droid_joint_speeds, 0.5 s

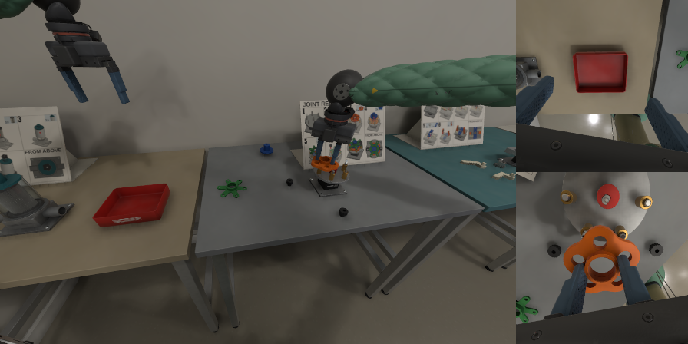R joints 119 41 -108 115 -70 82 93, 666 -109 158, 0 0 -100, -39 -92 0, 38. L joints 2 115 19 112 121 -98 35, 554 523 343, 0 0 -100, 11 -99 0, 110. Torso joints 554. Base. Camera 146 19 450, 80 15 -58, 19 -98 0

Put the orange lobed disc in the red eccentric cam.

[-0.07, 0.07, -0.05, -0.18, -0.07, 0.02, -0.17, 1.00, 0.00, -0.01, 0.00, 0.00, -0.01, 0.00, 0.00, 0.00, 0.003, 0.000, 0.000, 0.000]
